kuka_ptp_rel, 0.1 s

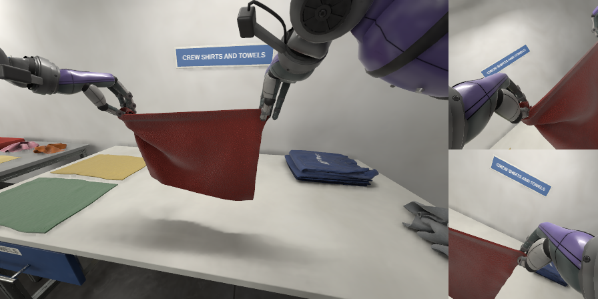R joints 153 29 -76 99 66 -87 75, 585 -25 1154, 34 16 -93, 94 -6 34, 0, tips 16 41 123, 20 57 125, 4 56 124, -12 52 122. L joints 134 76 -60 98 92 -56 6, 585 334 1152, 54 -20 -82, -77 28 -57, 4, tips 18 -39 123, 21 -59 125, 4 -57 124, -12 -54 122. Torso joints 275. Base. Head 9 20. Camera 216 14 1198, 93 14 -34, 15 -99 0

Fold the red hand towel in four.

R: GRIP(0.0)
L: GRIP(0.0)
SET_base({forward -3.2, left 9.8, turn_left -0.01})
